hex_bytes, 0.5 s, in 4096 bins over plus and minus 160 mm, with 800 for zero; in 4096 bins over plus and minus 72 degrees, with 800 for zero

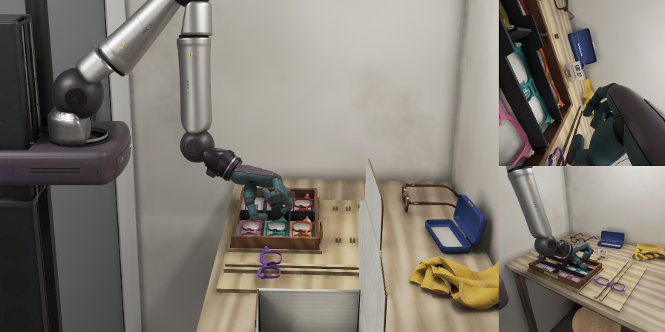R 55 646 1617, 32 80 -51, 94 -22 25, 17, tips 17 24 107, 17 70 108, 6 44 74, -10 40 66, -21 39 60. Base. Camera 731, 0 31 95, 100 1 0

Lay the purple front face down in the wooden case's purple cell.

6E576E8B1A317F1B04D1C800800800800800800800800800800800800800800800800800800
